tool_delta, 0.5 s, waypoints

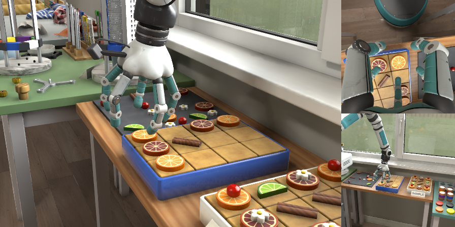R -70 294 788, -22 97 7, 58 7 81, 98, tips 0 -57 147, 54 -17 147, 34 46 147, -34 47 146, -55 -18 147. Base. Camera 400, 0 35 94, 100 1 0

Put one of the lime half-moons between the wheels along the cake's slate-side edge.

R590576525501500493473t500513500i488504500m492490500r508490500l512504500 B500500500
